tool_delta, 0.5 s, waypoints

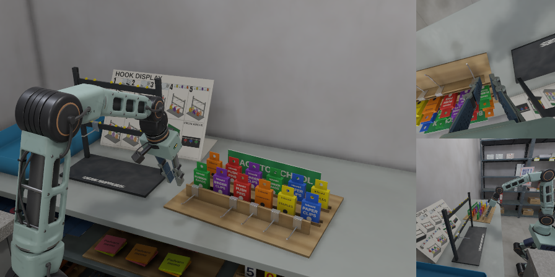R -106 682 1169, 18 92 34, -87 -1 50, 24. Base. Camera 780, 0 43 90, 100 1 0

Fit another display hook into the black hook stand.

R505456529501501500500 B500500500
